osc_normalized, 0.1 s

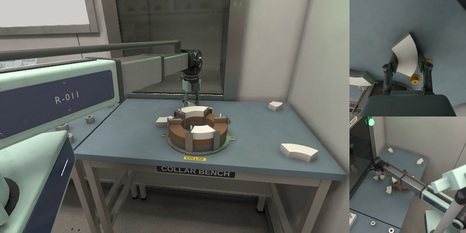R 575 613 779, 0 0 -100, 98 20 0, 47. Base. Camera 311 -239 1174, 18 88 -45, 97 -22 -4

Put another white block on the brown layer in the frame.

[0.001, -0.001, 0.004, 0.000, 0.000, 0.000, 0.31, 0.000, 0.000, 0.000]
